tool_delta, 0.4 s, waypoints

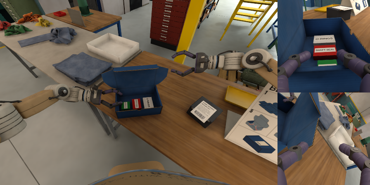R 181 340 474, -89 28 35, 5 -71 70, 53, tips 0 -35 146, 0 34 147. L -104 485 364, 97 24 9, 9 0 -100, 44, tips 0 31 146, 0 -30 147. Base. Head -6 50. Camera 565, 0 77 64, 100 0 0

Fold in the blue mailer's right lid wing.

R480505503502495535500t500500500i500500500 L490503501500500501500t500501500i500501499 B500500500
